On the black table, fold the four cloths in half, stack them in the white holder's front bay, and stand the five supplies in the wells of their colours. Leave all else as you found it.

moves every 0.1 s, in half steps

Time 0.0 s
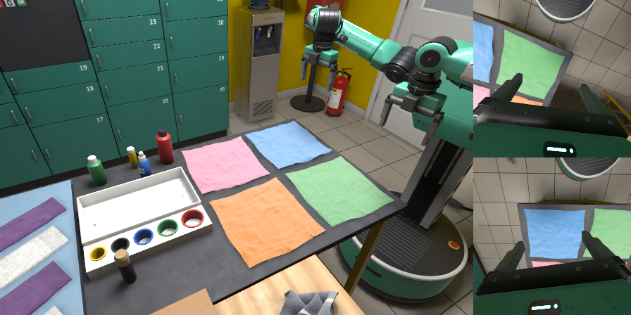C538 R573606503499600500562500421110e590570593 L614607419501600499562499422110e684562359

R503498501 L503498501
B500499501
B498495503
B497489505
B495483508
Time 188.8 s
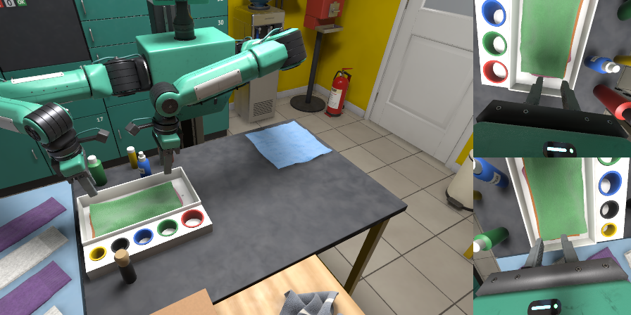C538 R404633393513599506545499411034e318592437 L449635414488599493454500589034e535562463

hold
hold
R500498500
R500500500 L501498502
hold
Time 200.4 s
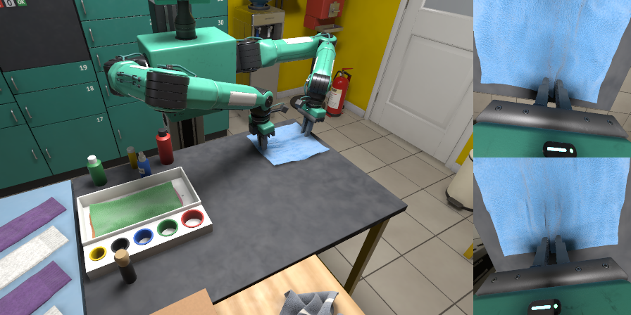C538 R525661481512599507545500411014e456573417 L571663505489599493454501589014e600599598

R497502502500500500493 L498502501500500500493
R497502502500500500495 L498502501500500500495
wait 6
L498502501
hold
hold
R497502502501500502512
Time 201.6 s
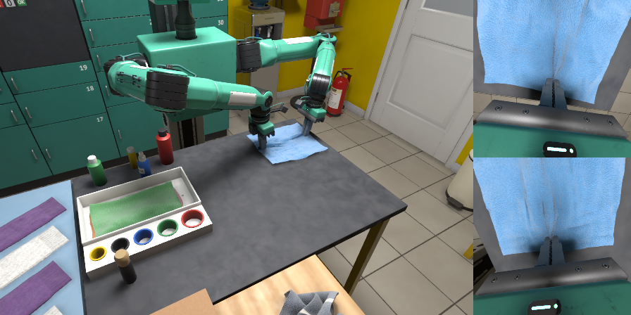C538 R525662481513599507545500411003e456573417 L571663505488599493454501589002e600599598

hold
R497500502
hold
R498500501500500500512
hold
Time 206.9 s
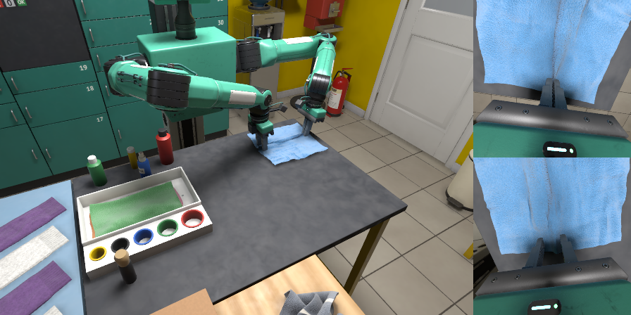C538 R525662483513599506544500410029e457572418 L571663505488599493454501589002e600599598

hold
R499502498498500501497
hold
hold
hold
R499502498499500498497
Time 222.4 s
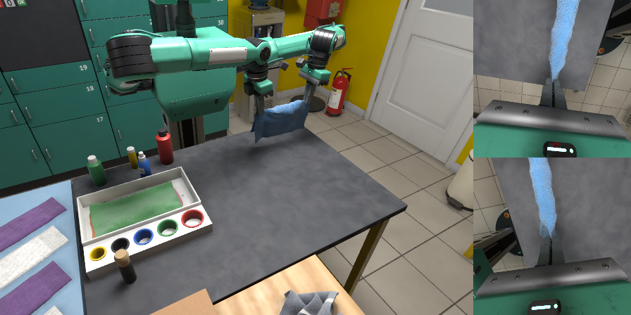C538 R518619474512599506545500411003e438553415 L564621496489599494454501589002e605584583

R442472438 L441472439
R436480435 L436478435
R431484435500498500500 L432482437e496436408
R431486438 L429486439e492438408
R429488443 L429488443e486446409
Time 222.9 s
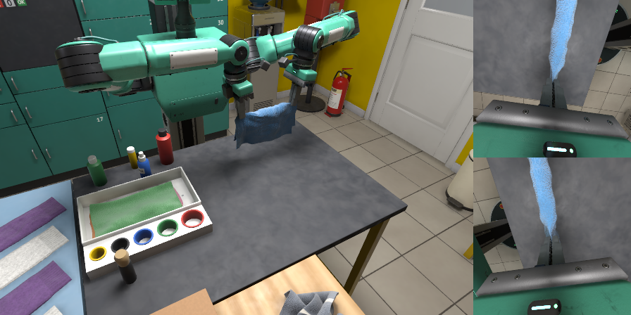C538 R504614458513599506546500411003e414555406 L549615480489599494454500589002e606567558

R431490447 L428490446e481450410
R428492446 L428492446
R427492447 L428492446
R425494448e409518498 L425492448
R426494450e411516504 L424492451
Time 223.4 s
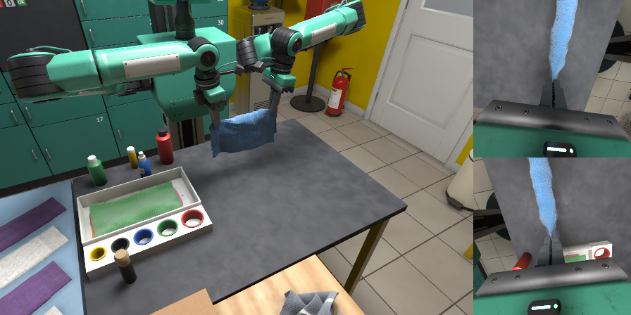C538 R483612441513599506546500411003e389560404 L528613463489599494454501589002e599555533

R423494454 L423494454
R422496455 L422496455e454470418
R423498456 L423498456e450472423
R422498459 L423498461e448478424
R421498462 L420498465e446484425
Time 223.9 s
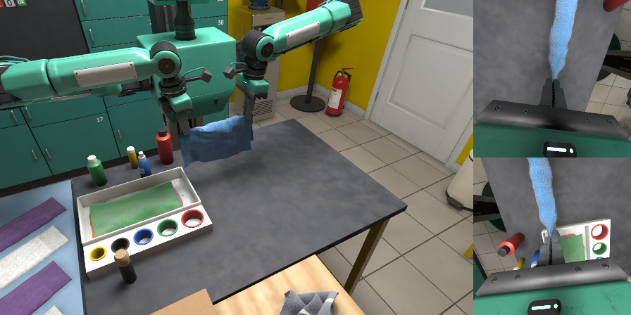C538 R464611430513599506546500411003e364567407 L509613452489599494454501589002e585546510

R419498463 L419498463e442484429
R419500463 L422500464e439488433
R420500465 L420500465e436490435
R420500465 L420500465e435492438
R422500464 L422500464e433496442
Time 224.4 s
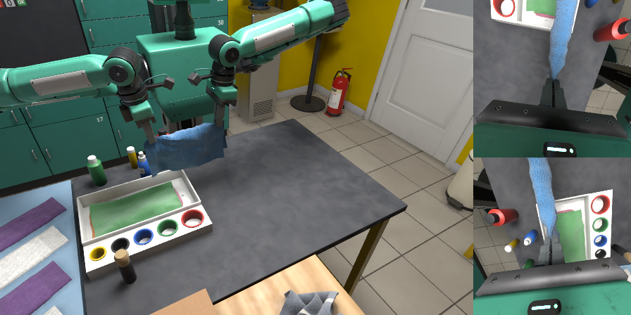C538 R439611418513599506546499411003e341576417 L484613440489599493454501589002e568542492

R422500464 L422500464e432500444
R421500466 L420500465499500503500e429502448
R420500467 L420500467
R421502469 L421502469
R423504472 L423504472
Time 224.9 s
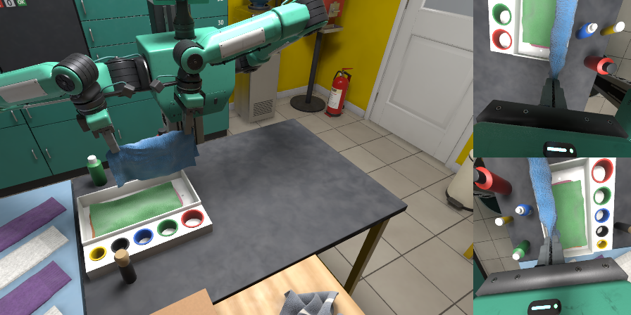C538 R417612407513599506546499411003e325585430 L462613429489599494454501589002e548542478

R427508477 L427508477500500500500
R437510482 L439510481
R450512485 L451512486
R465514490 L465516490
R475518493 L475518493
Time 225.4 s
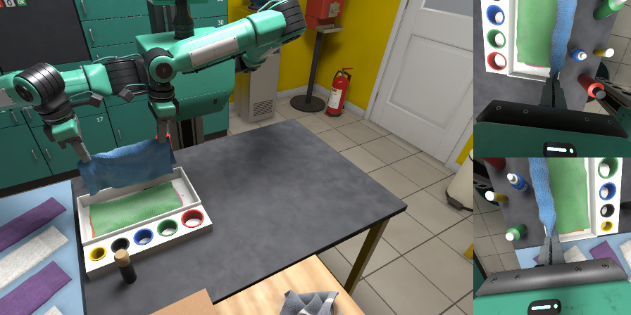C538 R401616402513599506546499411003e317592440 L446617424489599494454500589002e533545471

R484514495 L485514497
R490508499 L491508500
L497502502
hold
hold
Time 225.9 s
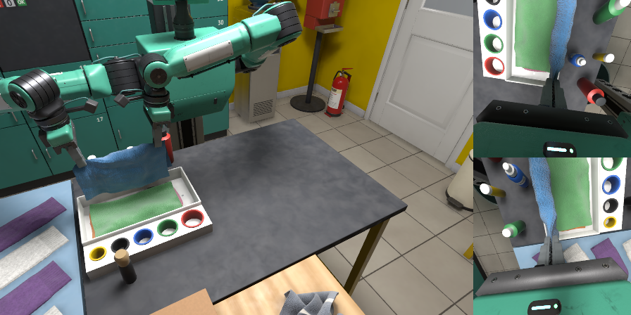C538 R399618401513599506546499411003e315593442 L443619423489599493454501589002e530547469

hold
hold
R505496504 L505500504
hold
hold
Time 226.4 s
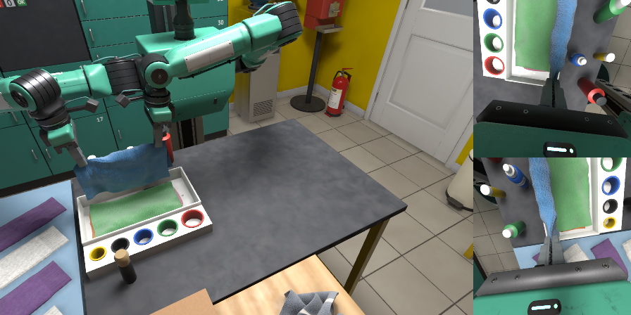C538 R399618401513599506546499411003e315593441 L444620423489599493454501589002e531547469

hold
hold
hold
hold
hold
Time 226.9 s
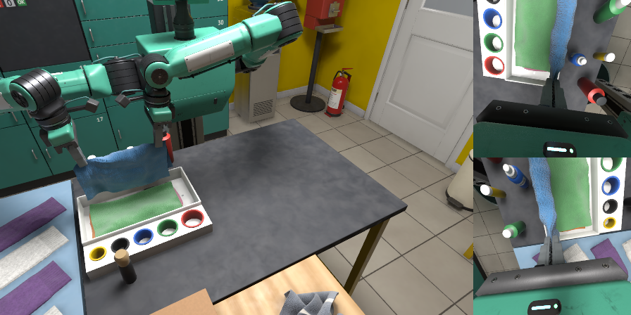C538 R399618401513599506546499411003e315593441 L444620423489599494454501589002e531547469

R502500503 L502500503
R502504503 L502502503
R499508503 L501508502
R499512503 L501514502
R500518504500502500500 L501518502500502500500e495506496
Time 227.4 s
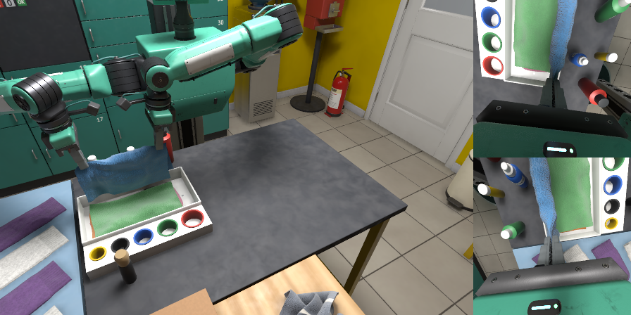C538 R399621401513599506546499411003e315594442 L444622423489599494454501589002e531548469

R498522505501504502500 L502522499
R499524503504504503500 L502524492504504503500
R500524496506504503500 L506524485507504505500
R503522485510500506500 L505524484509500504500
R506518474510494506500 L500524488510494506500
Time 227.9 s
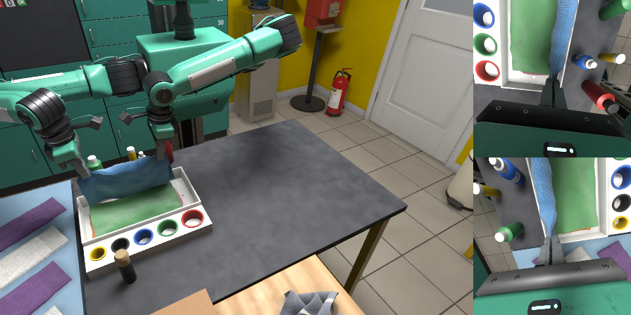C538 R399627399509599512544507411003e316594440 L445630419486599500456494589002e531554466

R510514469510490506500 L498524492510492506500
R511516471513492507500e531480462 L501522493511492508500
R514516476513494507500e531482462 L504520491511494508500
R513516479510496506500 L508520486510496506500
R513520481508498507500 L511520482510498506500
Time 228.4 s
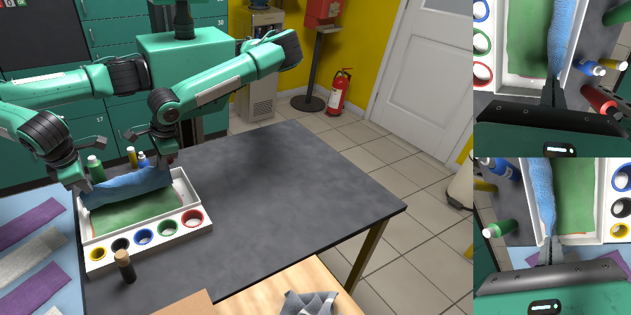C538 R402633391503597523549519415003e323590431 L445636416480598509451482585002e532562462

R510520481507500505500 L509518483510498506500
R511518482507500505500 L512518484507500505500
R511518482507500505500 L511518482507500505500
R511518482507500505500 L513518481507500505500
R511518482506500503500 L513518481507500505500
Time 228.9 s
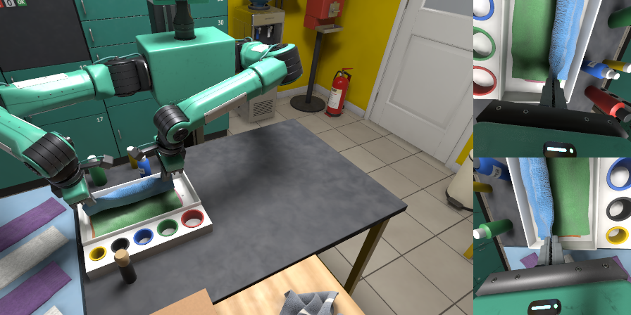C538 R405638385499595530548527417003e330590424 L448641411476596516452474584002e533571459

R511518482505500504500 L511518482506500503500
R511520482505500504500 L510516481506500503500
R511518482506500503500 L511516482505500504500
R511518482506502503500 L513516481505500504500
R512516484504502503500 L513516481505500502500
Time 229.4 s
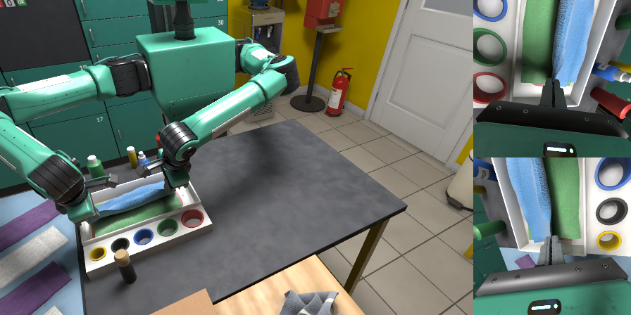C538 R408644379495593537546535418003e337590418 L451647404472593523453466582002e532579457

R510516485504500503500 L510516485504500503500
R506512490 L508512489504500503500
R505508493501500502500 L507508492
R504504495 L504504495
R503502498 L502502499
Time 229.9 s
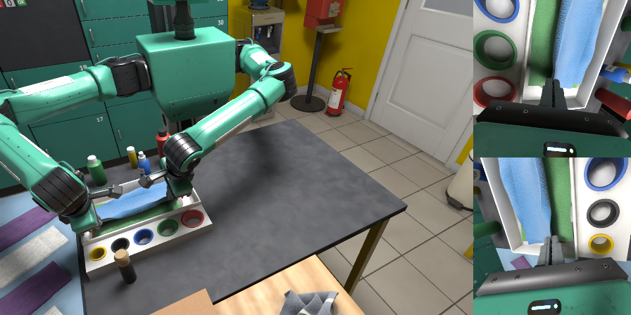C538 R410647376494592538546537419003e341591415 L453650401471592525454464581002e530583456

R501498502500500500500 L503500501501500502500
L501498502
R501498502
hold
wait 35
R501498502 L503500501
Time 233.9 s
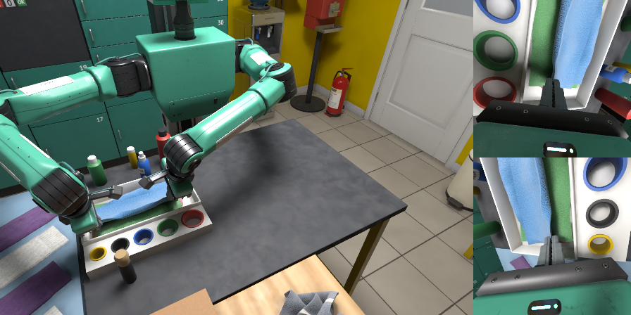C538 R410648376494592538546537419003e341591415 L453650401471592525454463581002e530584456

R503500501 L503500498500502500500
R505502497501502502500 L506502494
R506504494e512494493 L508504491500502500500
R506506494500502500500 L510506490
R506506494 L509506492500502500500
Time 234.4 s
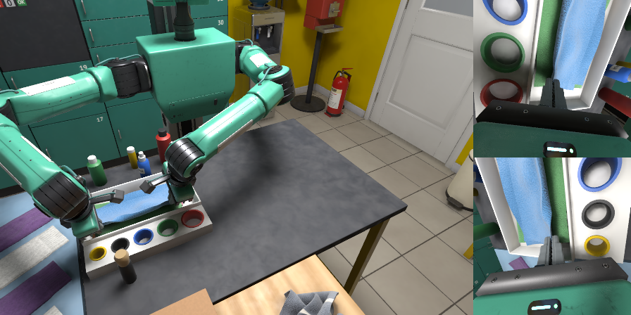C538 R411649375494592539545537419003e343590414 L455652398471592526455463581002e529586456

R503504498500502500500 L508502493
R503502501 L505502497e489500497
hold
hold
hold
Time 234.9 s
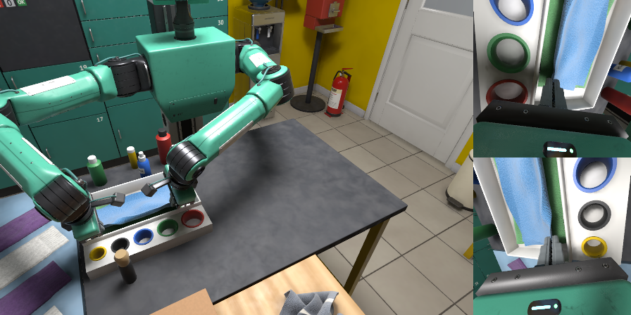C538 R411650374494592539544538418003e343590413 L456652397471592526456463582002e528585455

R501498502 L501498502
hold
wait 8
R500498504 L500498504501502502500
R499500507503502501511 L500500504504502503512
L500500504
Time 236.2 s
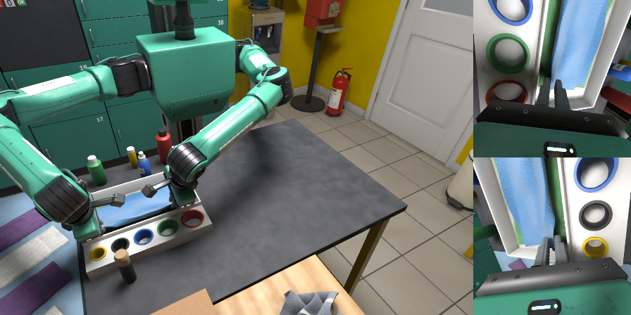C538 R411651374495591540543539418014e343590413 L456653397471591528457461581014e528586455

R499498503 L500498504500500500500
hold
R499494503 L502496503
R502484499 L502486499
R505472497498500501504 L504472495500500500504
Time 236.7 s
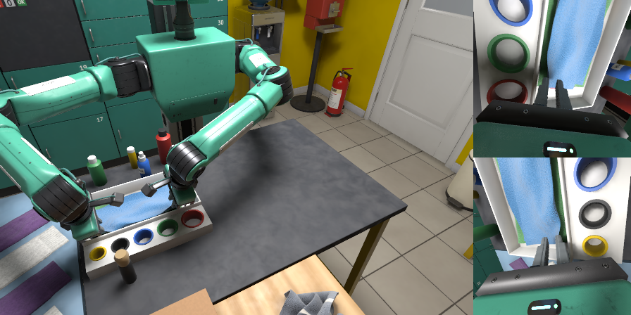C538 R411649374494591540543539418014e344590413 L456651397471592527456462581016e528586455

R505462497494500497500 L504460495494500497500
R503454498486500492507 L503454498484500493506
R498450505481500490500 L500448504481502490500
R497450511477500488506 L497448511477502488506
R494454517475502489500 L495452516474500487500
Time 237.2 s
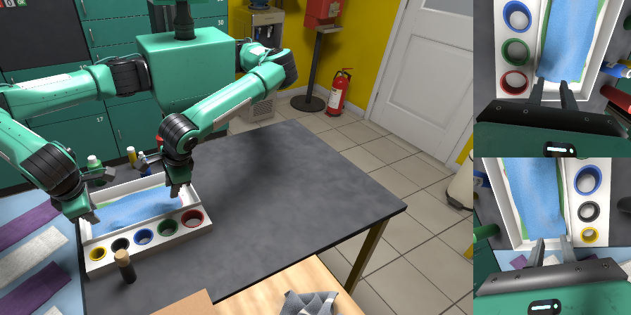C538 R411637374503597525545521413030e337587418 L456638397479597512455479587030e530574458

R492460523475502489504 L494460522475500489504
R493468525477500488500 L494470522478502489500
R496478521481500490500 L495478519481500490500
R498488513490500494500 L498488513490500494500
hold
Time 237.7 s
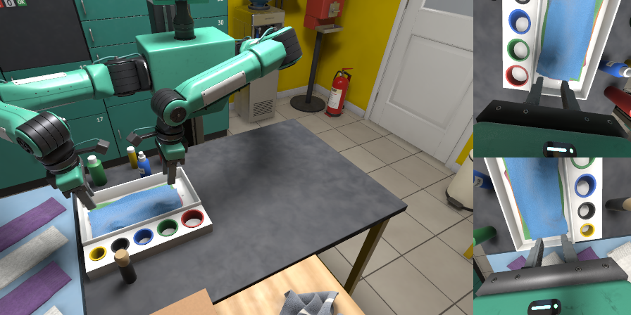C538 R409631379511599509546503411034e327589427 L454632401487599497454497589034e531561462

R501498502500500500500 L503500501500500500500
hold
L498496505
R504496500 L499494510
R508496493 L497490515
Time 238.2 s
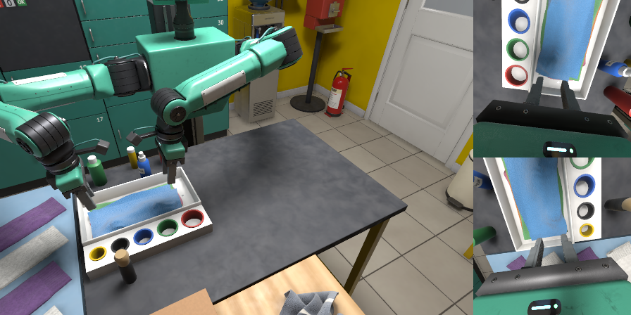C538 R410630378511599509546503411034e328589426 L454632402487599497454497589034e531561462

R514496485 L495486528
R520494479499500498504 L491480542498500501508
R529492470 L487474558
R536490462499500498503 L482472570497500499513e507462521
R540492457 L481476577e506460522
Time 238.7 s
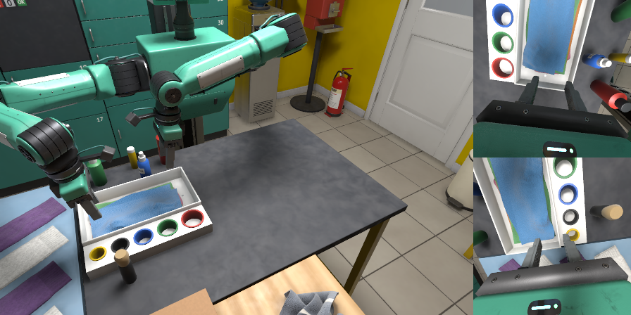C538 R416629371512599509546503411041e334587420 L451627414487599495454498589050e534553467

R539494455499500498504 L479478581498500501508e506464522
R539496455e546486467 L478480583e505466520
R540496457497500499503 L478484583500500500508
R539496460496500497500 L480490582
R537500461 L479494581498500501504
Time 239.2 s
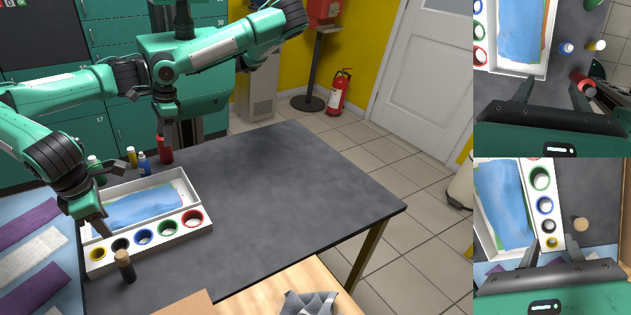C538 R427629359513599509546502411048e347584412 L445623435487599494454500589066e535543473

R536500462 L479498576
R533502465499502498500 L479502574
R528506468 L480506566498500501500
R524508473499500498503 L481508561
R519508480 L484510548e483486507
